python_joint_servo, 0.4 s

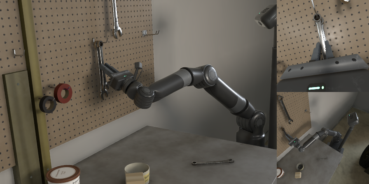R joints -51 44 25 57 42 -87 100, 566 599 397, 85 -15 50, -18 -98 0, 17. Camera -158 1784 619, 42 -87 -24, -90 -43 -5
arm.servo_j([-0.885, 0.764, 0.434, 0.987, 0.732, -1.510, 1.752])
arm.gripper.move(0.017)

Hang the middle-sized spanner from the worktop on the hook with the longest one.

arm.servo_j([-0.883, 0.766, 0.433, 0.989, 0.728, -1.510, 1.760])
arm.gripper.move(0.038)
